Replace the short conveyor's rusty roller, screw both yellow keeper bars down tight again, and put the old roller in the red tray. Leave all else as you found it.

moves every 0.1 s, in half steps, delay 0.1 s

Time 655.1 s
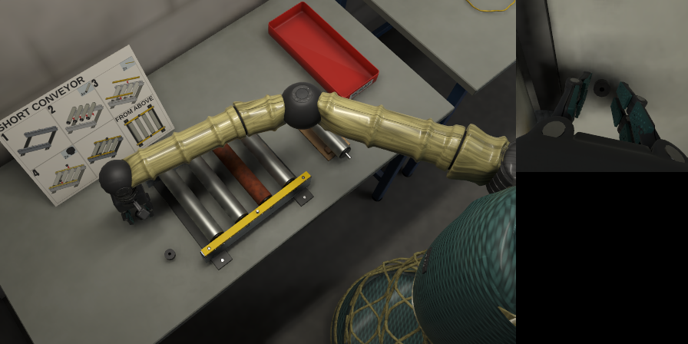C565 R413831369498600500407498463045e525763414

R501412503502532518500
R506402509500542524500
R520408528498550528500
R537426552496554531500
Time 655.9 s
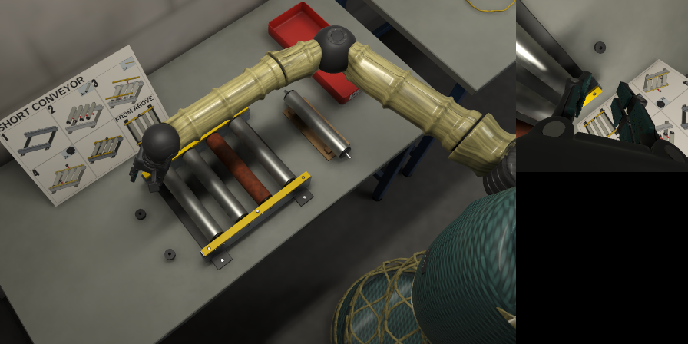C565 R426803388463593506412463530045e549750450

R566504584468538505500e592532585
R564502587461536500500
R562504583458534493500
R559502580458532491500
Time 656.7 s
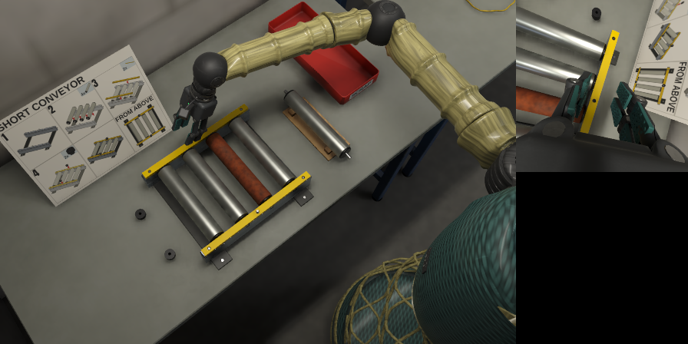C565 R450804419466591476437497577045e582761475

R507502507
R502498501498500499500
hold
hold
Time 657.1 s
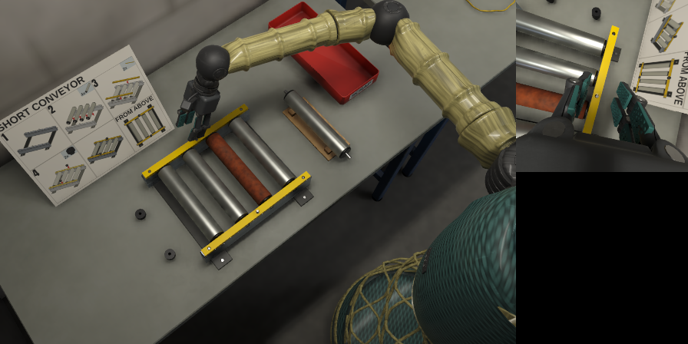C565 R451805420467591474438500578045e583762476

hold
R499510497500500500490
R499522497
R499540494
R500552493
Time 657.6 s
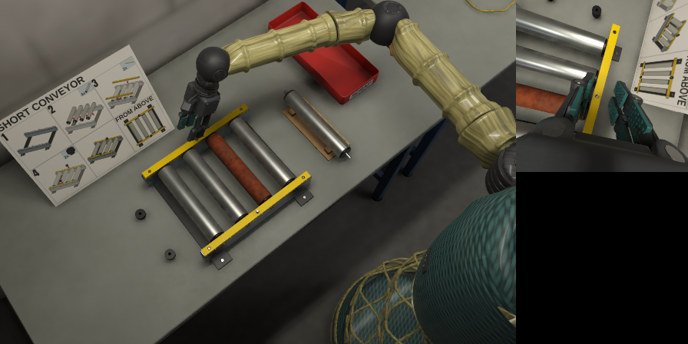C565 R451808420467591474438500578035e583764475

R502550494
R501536496
R501526498
R501520498
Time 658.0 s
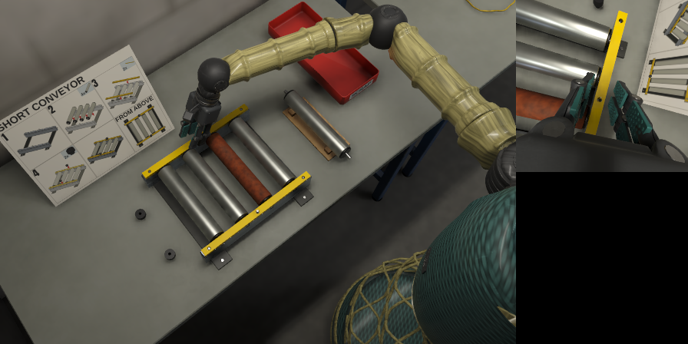C565 R451817419467591474438500578035e583767475

R500510500
hold
hold
R501498498501500498464
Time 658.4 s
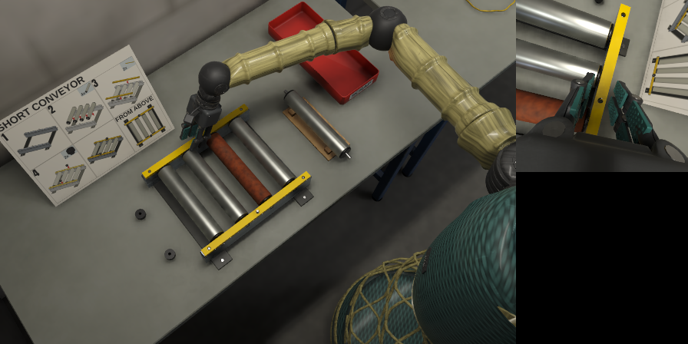C565 R451820419467591474438500578035e583767475

hold
hold
hold
hold
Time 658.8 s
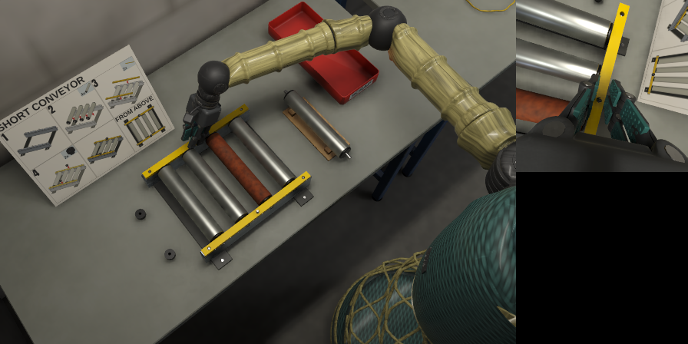C565 R451819420467591474438500578019e583767475

R502492494
R502480494
R502462494e502492501
R502454494
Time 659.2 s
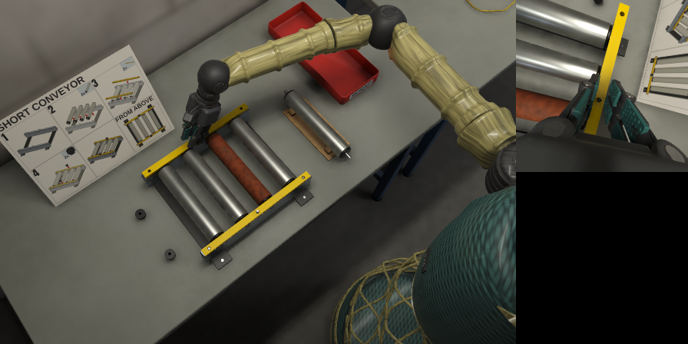C565 R451816419467591474438500578019e583766475

R501458496
R501470498
R500484500
R500494500
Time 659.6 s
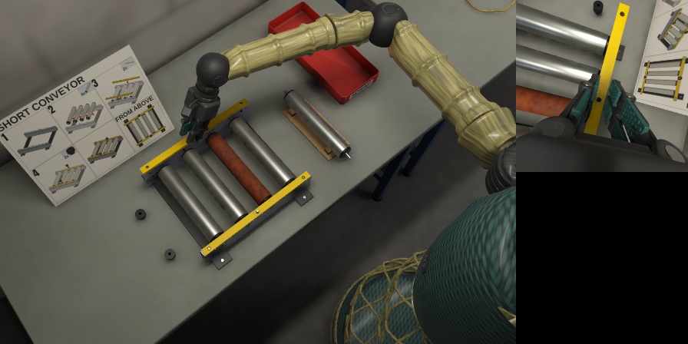C565 R451810419467591474438500578019e583763475

hold
hold
R495498489500504500500
R487498477499510497500
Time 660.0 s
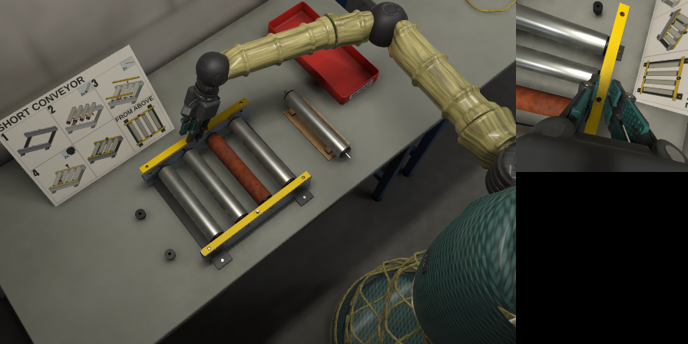C565 R450810418467591474439500579019e582763475

R475498459501516496500
R463496441502524494500e442492468
R451494423503530492500e428492456
R445496411504536491500
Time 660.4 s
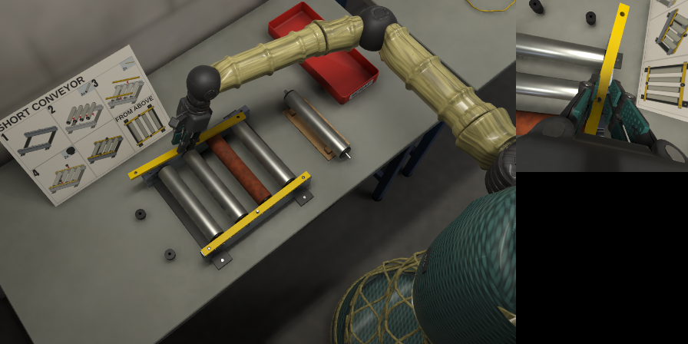C565 R443809406468593481453502588019e570762468

R442498407503538492500
R443496406502540494500
R442494407503540495500e414488424
R442496407503538495500
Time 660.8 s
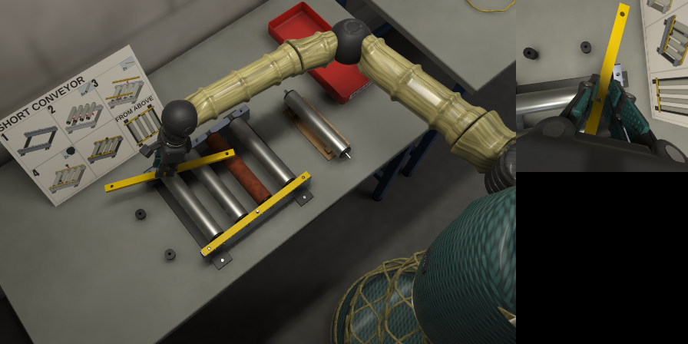C565 R430809387469595492482502598019e551758453

R441496406502538497500
R442494407503540499500
R443496406504540501500e427490401
R442498407504538501500e430492394
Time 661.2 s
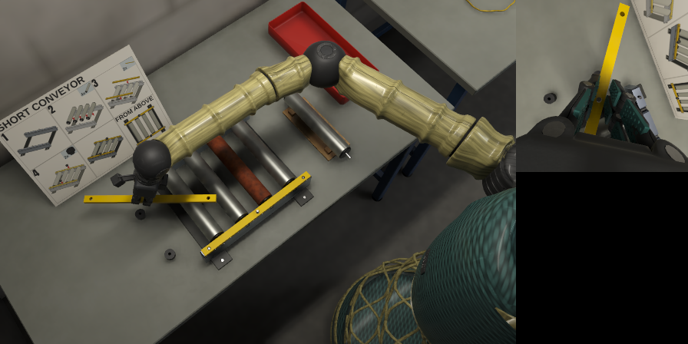C565 R417808366470595504513500599019e534755432

R442500407504538501500e434490387
R442500407503540502500e437492379
R446508409504544505500e443498374
R448524413504546508500
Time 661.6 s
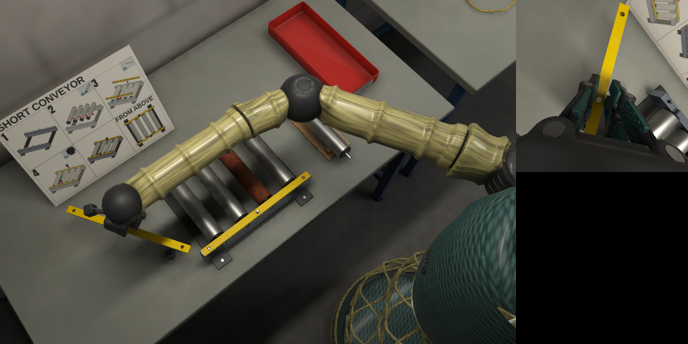C565 R405809346472595515543498590019e521753405

R459554433506548509500
R473582458508546510500
R486590481505540511500
R498584496503532509500
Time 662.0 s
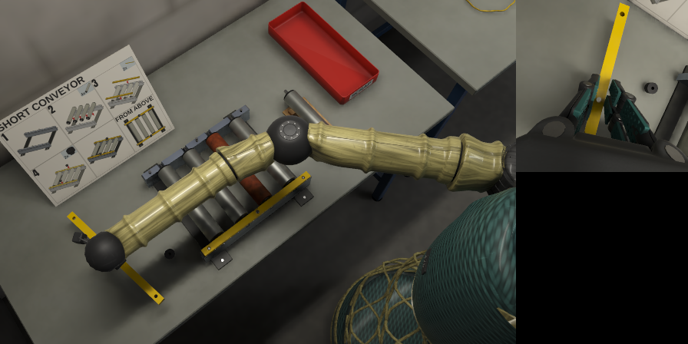C565 R398824335474592529571498570019e515760383

R501562503503520507500
R502544501502512504500
R502528501
R502518501
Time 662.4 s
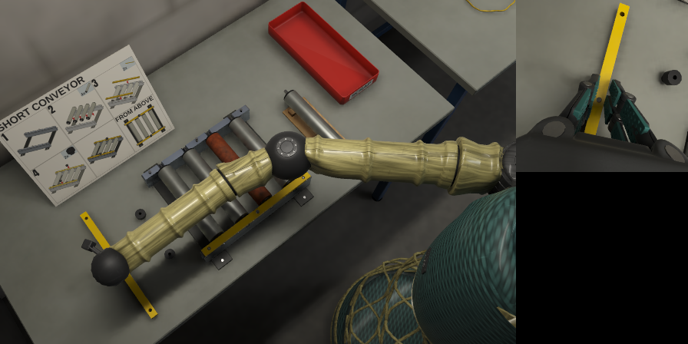C565 R398835335474590534578500562019e515766379

R502508501
R502508501498500499522
R502506501
R499504502500500500500
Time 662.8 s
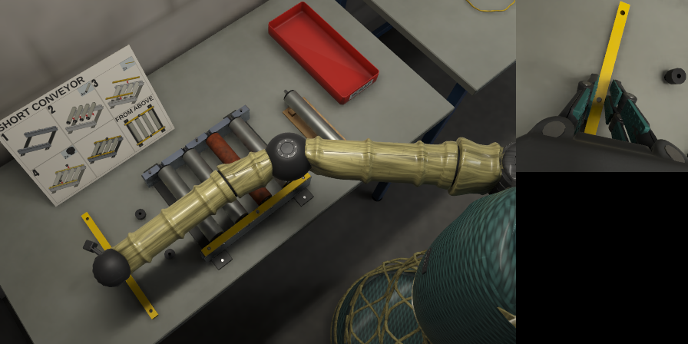C565 R398836336474591533578500562040e515767379

R499496502
hold
hold
hold
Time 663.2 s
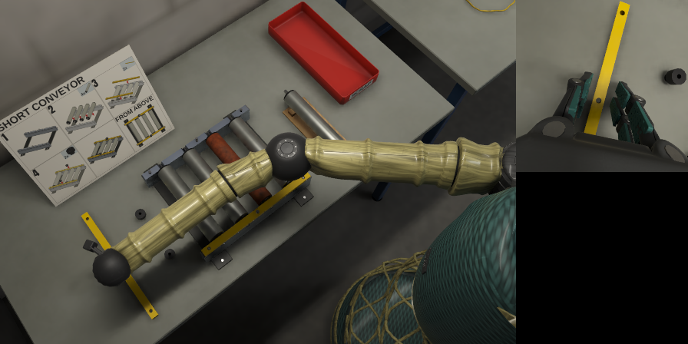C565 R398836336474591533578500562042e515767379

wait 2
R501490498
R501476498500498500504
R500452500498492499500
R502432501498482496500
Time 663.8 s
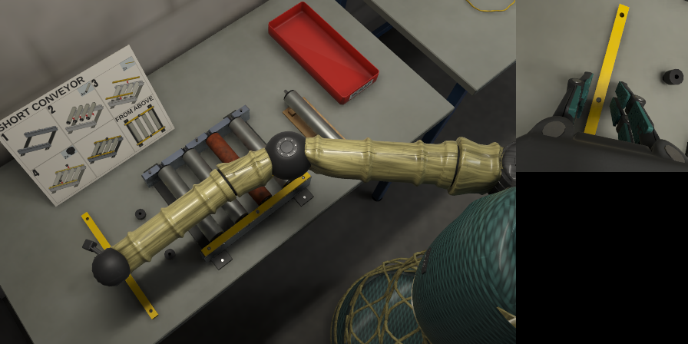C565 R398833336473591533577500563045e515764381

R503412499498470496500e506460541
R512402501498462496500
R535408509497456498500
R561426517497454498500
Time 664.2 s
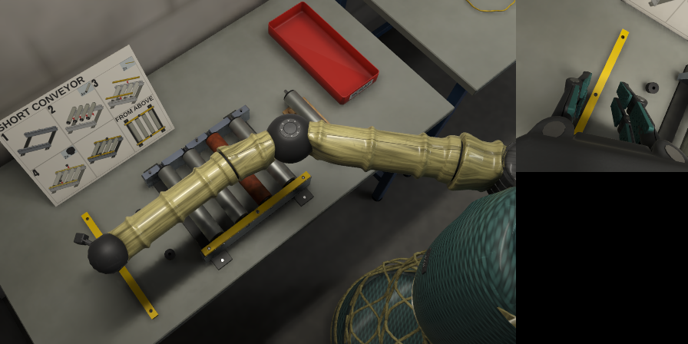C565 R400813336469592524560499580046e518754395

R581450527498454499500
R595472528498456499500
R602486528498460499500
R602492528498462499500e559508608
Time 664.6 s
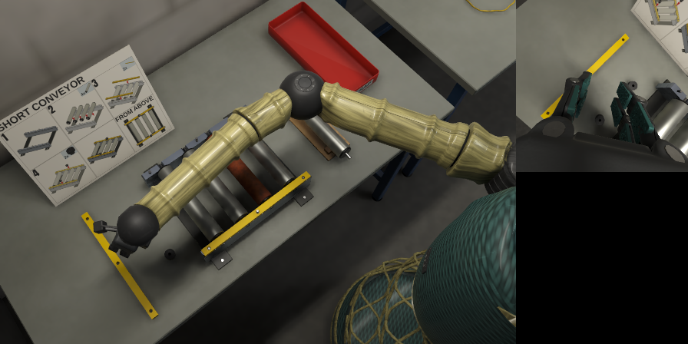C565 R419804341462592512530500595046e528750422

R603496530500462500500
R603500530500462500500
R603500530499462497500
R602500528499462497500
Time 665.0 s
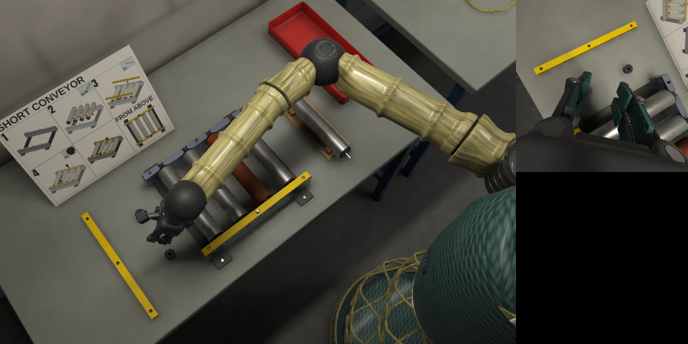C565 R441803348459591501502500600046e543751443

R602502528501462498500e572512579
R603504530499462497500
R603506530499462497500
R603506530500462500500
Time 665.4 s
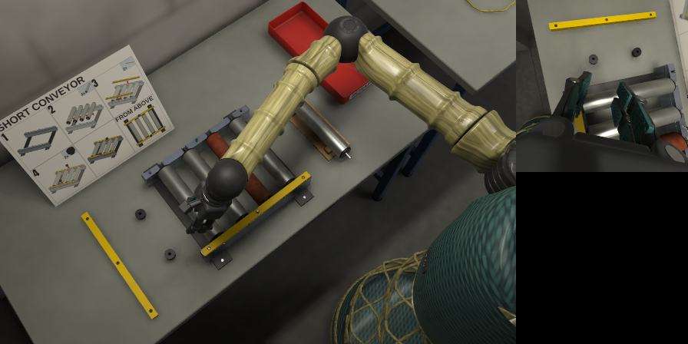C565 R463803355461591490474500597046e559752460

R604508528500462500500
R600506527498464499500e584512558
R588506524498468499500e577518548
R574508519498472499500
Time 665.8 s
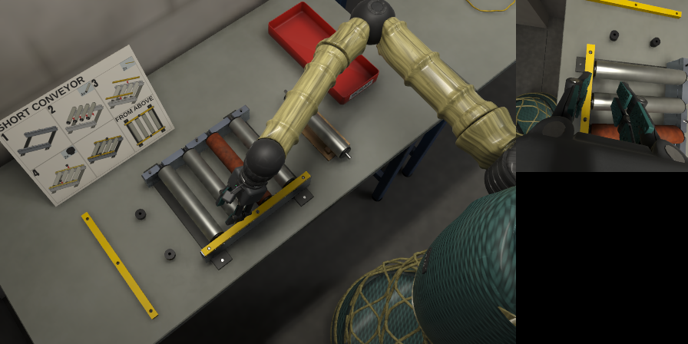C565 R485804361464591479449499586046e577754473

R550504512498480499500
R532504507498488499500
R513502502
R503502502
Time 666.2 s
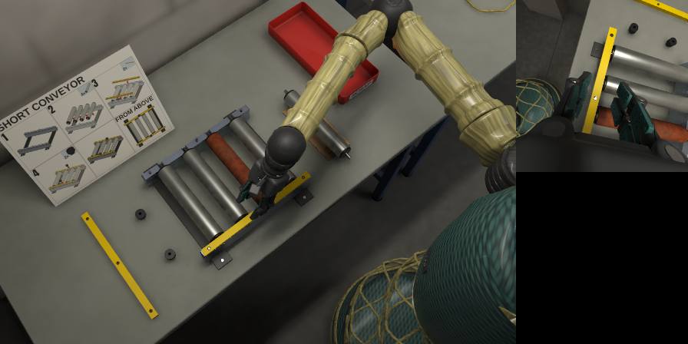C565 R495804364467591474438500579046e584755477

hold
hold
hold
R499510497500500500490
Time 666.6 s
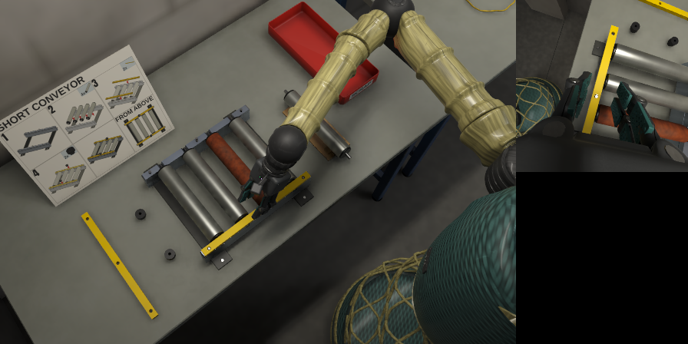C565 R495804364467591474438500579046e585755477

R501524496
R501540496
R501552496
R503548495
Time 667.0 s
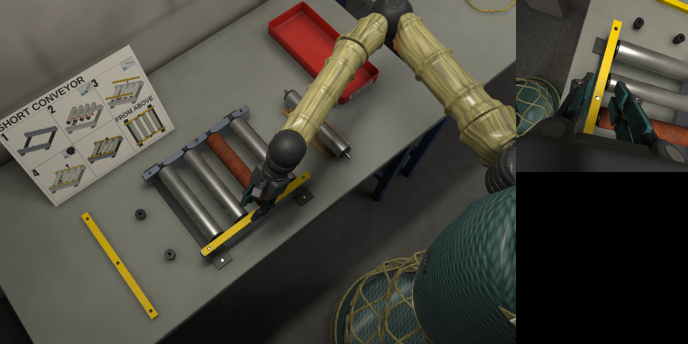C565 R495812363467591474438500578036e584758476

R502538497e498524496
R501526498e499520497
R500520500e499514497
R500510500
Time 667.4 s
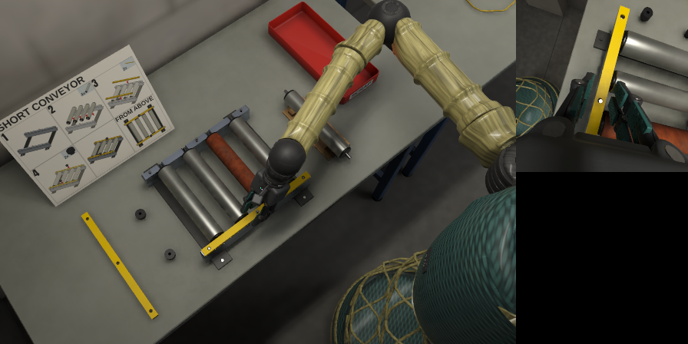C565 R496819363467591474438500578036e584762476

hold
hold
R500500500500500500464
hold
hold
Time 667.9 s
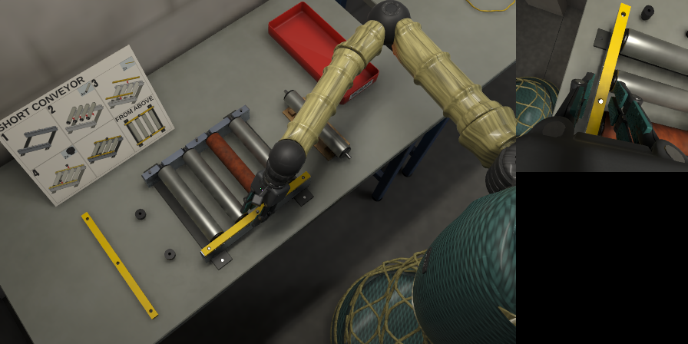C565 R496820363467591473438500578029e584763476

hold
R502496497
R502488497
R502478497
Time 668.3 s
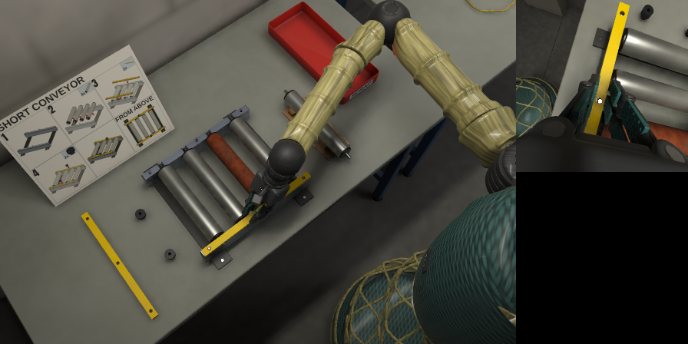C565 R495819363467591474438500578019e584762476

R502466497
R501458496
R501460496
R501470498
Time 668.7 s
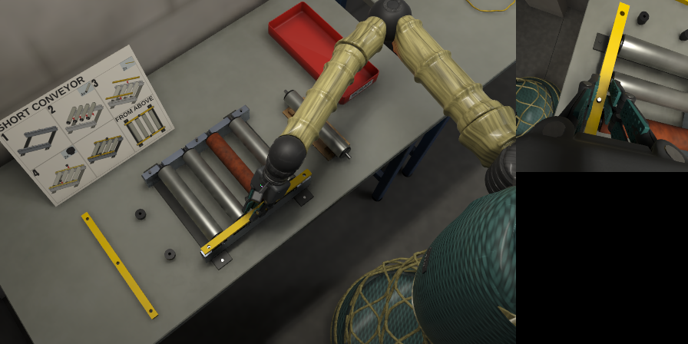C565 R495812363467591474438500578019e584758476

R501484498
R500492500
hold
hold
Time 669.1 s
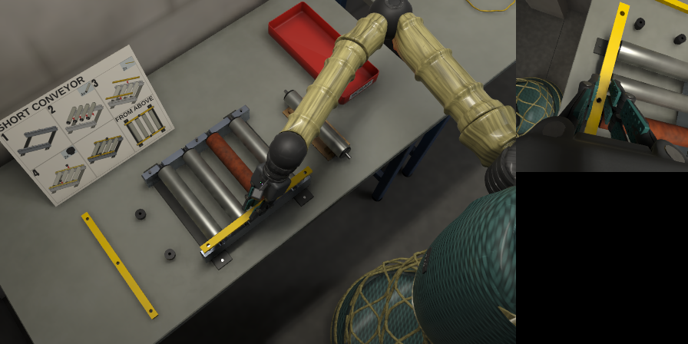C565 R496809363467591474438500578019e584757476

R489498498501504498500
R476498496501510498500e474504485
R454498490502518494500
R434498484501526491500
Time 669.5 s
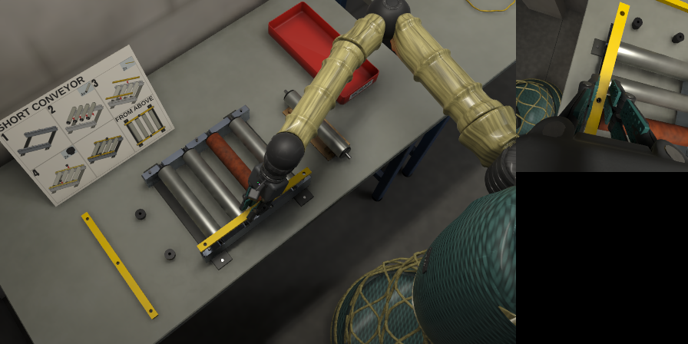C565 R492809362467591476442501582019e578757473

R413496482503534492500
R401498478503540492500e413496440
R394496478503544492500
R392498477503544495500
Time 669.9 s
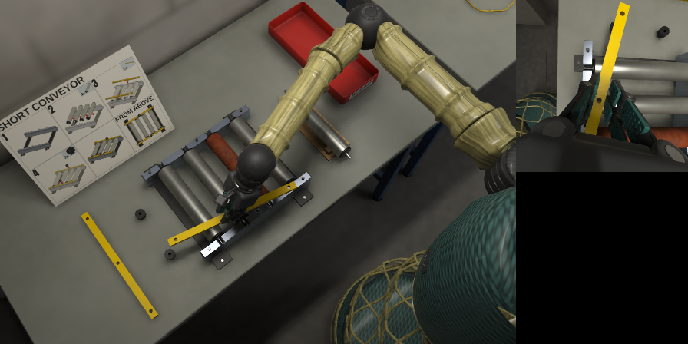C565 R472809358469594486466503594019e560755461

R394496478504544498500
R394494478504544498500e421492421
R394496478504544498500e424496416
R394498478503546499500e426494410
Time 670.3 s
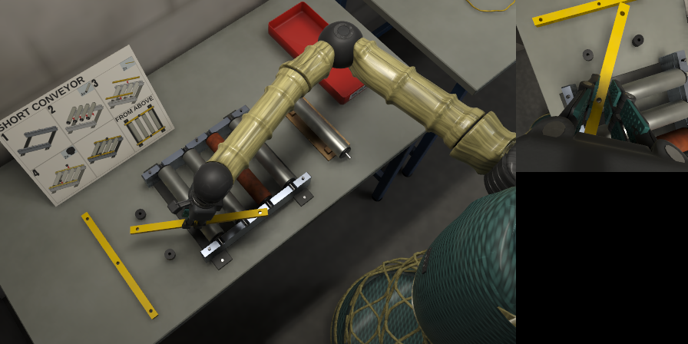C565 R449809353470595499499501600019e543753443

R394496478503546502500e430494408
R394498478505544503500
R395510479505548506500
R401528481507552507500
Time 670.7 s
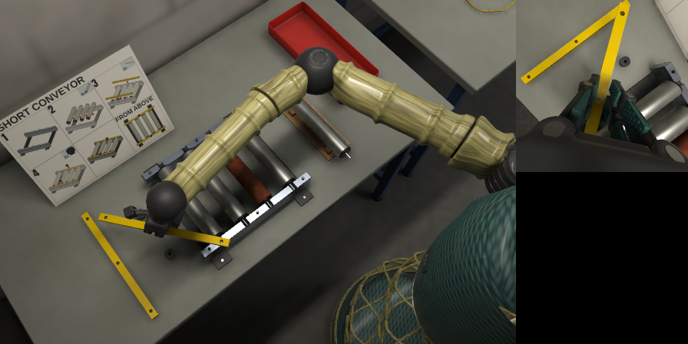C565 R425809349472595512533498594019e528752421

R425556485508554510500
R454582490507552512500
R478590497507544512500
R494582501505536511500
